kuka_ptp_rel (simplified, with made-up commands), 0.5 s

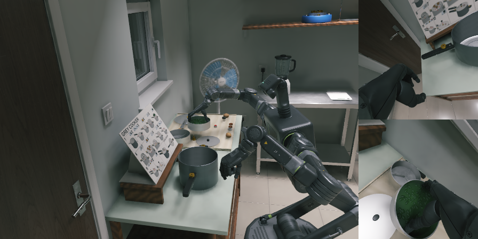R joints 133 83 -106 110 77 -79 42, 482 -439 128, -7 2 -100, 96 -26 -7, 96, tips 19 -8 122, 20 128 108, 4 128 111, -11 126 108, -30 123 86. L joints 122 84 -75 124 85 -92 44, 419 362 204, 0 0 -100, -100 -9 0, 19, tips 15 -23 125, 15 -70 125, 6 -43 75, -10 -40 66, -22 -39 60. Torso joints 160. Base. Camera 604 1409 911, 1 -93 -38, -100 2 -7

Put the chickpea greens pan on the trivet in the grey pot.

R: PTP_REL {A1 9.72, A2 -9.18, A3 -1.30, A4 10.90, A5 7.78, A6 -4.51, A7 10.66}
R: SET_index({index_x 1.7, index_y -0.6, index_z 2.0})
R: SET_ring({ring_x -1.9, ring_y 2.1, ring_z -2.8})
L: PTP_REL {A1 0.42, A2 -0.19, A3 0.91, A4 -0.20, A5 0.49, A6 -0.82, A7 -0.08}
L: GRIP(18.8)
SET_torso({t1 -3.7})
